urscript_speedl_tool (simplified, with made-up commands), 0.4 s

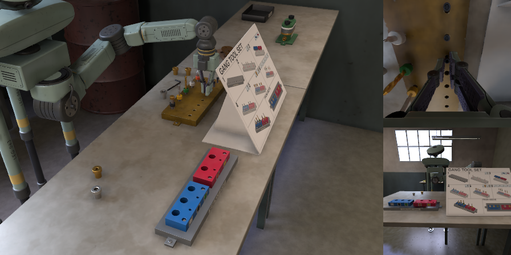R 49 709 1307, 1 100 0, 91 -1 -41, 9. Base. Camera 767, -1 56 83, 100 1 0

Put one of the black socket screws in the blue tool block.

speedl(in_tool([-0.002, 0.000, -0.031, 0.00, 0.00, 0.00]), a=5)
rq_move(255)
set_base([0.000, 0.000, 0.000])
